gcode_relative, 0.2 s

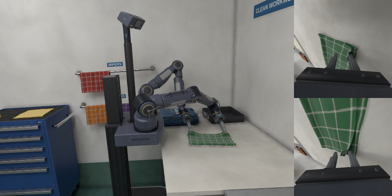R 615 23 842, 24 -55 -80, 13 84 -53, 35. L 384 59 843, 25 -54 -80, 13 84 -53, 36. Base. Camera 119 -1312 1420, -3 97 -22, 100 2 -7

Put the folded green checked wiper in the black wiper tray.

T1 G91 G1 X-2.9 Y8.1 Z30.3
T2 G91 G1 X-5.1 Y9.2 Z32.2
